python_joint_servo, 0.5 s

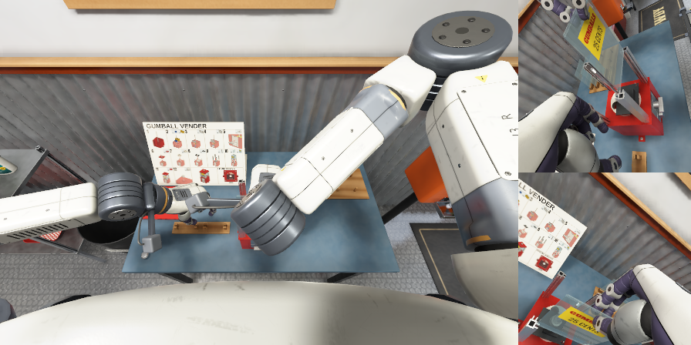R joints 98 9 -106 140 54 -105 136, 344 -5 433, 9 0 -100, 99 -9 9, 0, tips 15 39 124, 24 51 126, 6 53 125, -10 43 56, -22 41 51. L joints 50 71 -81 139 51 -45 13, 338 154 328, 0 0 -100, -50 87 0, 20, tips 15 -23 124, 15 -71 125, 6 -44 74, -10 -40 66, -21 -39 59. Torso joints 945. Base. Head 0 56. Camera 121 0 865, 56 0 -83, 0 -100 0
right.servo_j([1.716, 0.152, -1.859, 2.436, 0.949, -1.825, 2.381])
right.gripper.move(0.000)
right.move_thumb(0.015, 0.039, 0.124)
right.move_index(0.024, 0.051, 0.126)
right.move_middle(0.006, 0.053, 0.125)
right.move_ring(-0.010, 0.043, 0.056)
right.move_little(-0.022, 0.041, 0.051)
left.servo_j([0.871, 1.236, -1.414, 2.423, 0.895, -0.778, 0.234])
left.gripper.move(0.020)
left.move_thumb(0.015, -0.023, 0.124)
left.move_index(0.015, -0.071, 0.125)
left.move_middle(0.006, -0.044, 0.074)
left.move_ring(-0.010, -0.040, 0.066)
left.move_little(-0.021, -0.039, 0.059)
torso.move(0.945)
base.move(0.000, 0.000, 0.000)
head.move(-0.002, 0.977)

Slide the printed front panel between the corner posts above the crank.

right.servo_j([1.697, 0.143, -1.886, 2.430, 0.919, -1.823, 2.393])
right.move_thumb(0.017, 0.052, 0.120)
right.move_index(0.022, 0.045, 0.123)
right.move_middle(0.005, 0.049, 0.123)
right.move_little(-0.021, 0.041, 0.052)
left.move_thumb(0.015, -0.022, 0.124)
left.move_ring(-0.010, -0.040, 0.065)
left.move_little(-0.021, -0.040, 0.059)
head.move(-0.003, 0.977)
